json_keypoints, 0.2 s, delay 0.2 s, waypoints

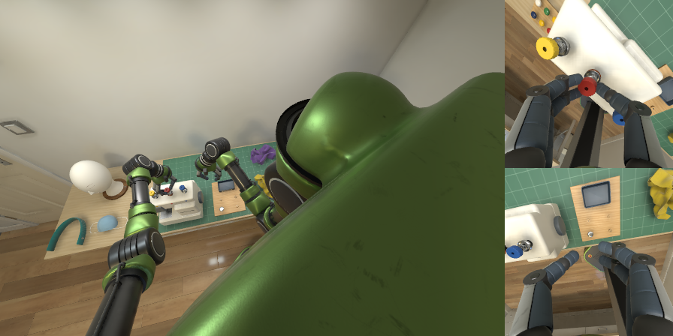R 486 -242 1095, 0 0 -100, -70 -71 0, 28, tips 0 -23 146, 12 22 147, -12 22 147. L 640 -66 1043, 0 24 -97, -5 -97 -24, 17, tips 0 17 144, 12 -17 146, -12 -16 146. Base. Camera 79 -57 1832, 33 -41 -85, -78 -62 0
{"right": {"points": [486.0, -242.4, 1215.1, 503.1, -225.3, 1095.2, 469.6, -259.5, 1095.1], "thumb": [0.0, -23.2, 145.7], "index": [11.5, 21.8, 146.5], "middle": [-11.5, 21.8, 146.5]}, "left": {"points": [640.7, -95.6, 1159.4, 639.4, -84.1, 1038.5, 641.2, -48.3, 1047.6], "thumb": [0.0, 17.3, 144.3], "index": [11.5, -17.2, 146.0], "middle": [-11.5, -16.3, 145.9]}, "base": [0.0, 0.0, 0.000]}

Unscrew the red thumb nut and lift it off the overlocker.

{"right": {"points": [486.1, -241.4, 1215.5, 503.5, -225.1, 1095.5, 469.8, -259.4, 1095.5], "thumb": [0.0, -23.1, 145.9], "index": [11.5, 22.3, 146.6], "middle": [-11.5, 22.3, 146.6]}, "left": {"points": [661.9, -88.3, 1159.6, 649.9, -75.0, 1040.4, 636.4, -58.1, 1045.7], "thumb": [0.0, -4.5, 134.5], "index": [11.5, -2.4, 139.7], "middle": [-11.5, 0.2, 139.3]}, "base": [-0.2, -0.3, 0.000]}
